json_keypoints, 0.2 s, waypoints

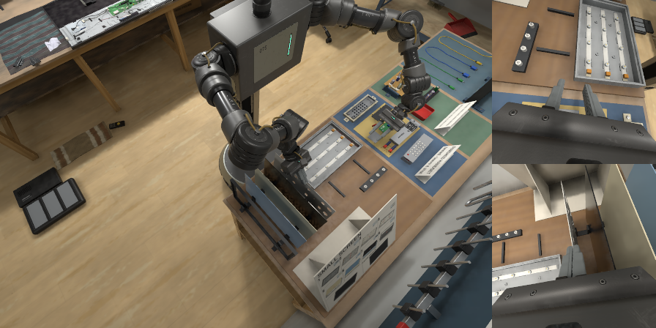R 533 -181 200, 64 0 -77, 0 -100 0, 0. L 569 293 96, -6 -71 -71, -100 8 0, 36. Base. Camera 689 -577 1121, -36 26 -90, 64 77 -3
{"right": {"points": [455.7, -181.5, 291.8, 532.7, -171.2, 199.9, 532.8, -191.2, 199.9]}, "left": {"points": [575.9, 378.2, 180.5, 541.6, 295.8, 95.7, 596.9, 291.2, 95.9]}, "base": [0.0, 0.0, 0.000]}

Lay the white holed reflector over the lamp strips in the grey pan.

{"right": {"points": [454.8, -177.1, 327.5, 531.9, -166.6, 235.6, 532.0, -186.6, 235.6]}, "left": {"points": [575.5, 377.9, 180.8, 541.2, 295.5, 95.9, 596.5, 291.0, 96.2]}, "base": [-0.1, 0.0, 0.000]}
